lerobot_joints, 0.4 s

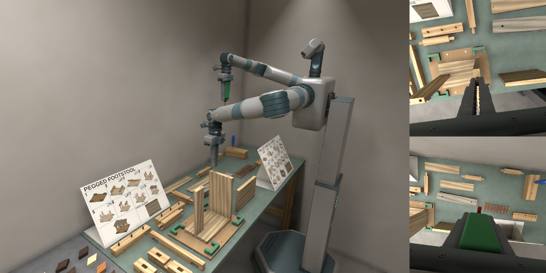R joints 107 -7 -82 71 104 -100 82, 561 175 584, 0 1 -100, -2 -100 -1, 42. L joints 60 101 -77 118 86 -73 19, 352 599 312, 0 0 -100, 0 -100 0, 6. Torso joints 930. Base. Camera -274 1532 823, 57 -77 -31, -80 -60 1
{"right_j1.pos": 107.5, "right_j2.pos": -7.5, "right_j3.pos": -82.2, "right_j4.pos": 70.7, "right_j5.pos": 104.4, "right_j6.pos": -99.9, "right_j7.pos": 81.9, "right_grip.pos": 33, "left_j1.pos": 60.2, "left_j2.pos": 100.6, "left_j3.pos": -77.3, "left_j4.pos": 118.2, "left_j5.pos": 86.3, "left_j6.pos": -72.7, "left_j7.pos": 19.0, "left_grip.pos": 5, "t1.pos": 929.6, "forward.pos": 0.0, "left.pos": 0.0, "turn_left.pos": 0.0}

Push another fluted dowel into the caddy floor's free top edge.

{"right_j1.pos": 107.5, "right_j2.pos": -7.5, "right_j3.pos": -82.2, "right_j4.pos": 70.7, "right_j5.pos": 104.5, "right_j6.pos": -100.0, "right_j7.pos": 81.9, "right_grip.pos": 25, "left_j1.pos": 58.9, "left_j2.pos": 99.8, "left_j3.pos": -78.9, "left_j4.pos": 117.6, "left_j5.pos": 84.9, "left_j6.pos": -70.2, "left_j7.pos": 19.4, "left_grip.pos": 0, "t1.pos": 929.7, "forward.pos": 0.1, "left.pos": 0.0, "turn_left.pos": 0.0}
